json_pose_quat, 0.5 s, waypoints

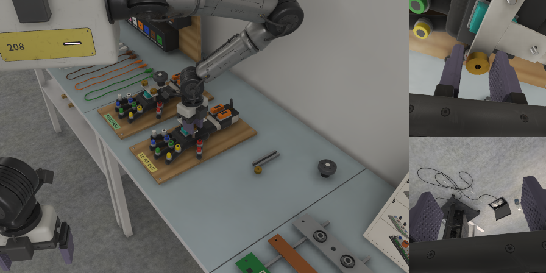R 518 13 336, 0 0 -100, 0 100 0, 94. L -78 337 96, 0 0 -100, -65 76 0, 33. Base. Camera 936 260 958, -74 8 -67, 12 99 -1
{"right": {"position": [0.518, 0.013, 0.336], "rotation": [0.000, 0.000, 1.000, 0.000], "gripper": 0.094}, "left": {"position": [-0.078, 0.337, 0.096], "rotation": [0.002, 0.349, -0.937, 0.000], "gripper": 0.033}, "base": [0.000, 0.000, 0.000]}

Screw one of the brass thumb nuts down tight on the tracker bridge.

{"left": {"gripper": 0.000}}
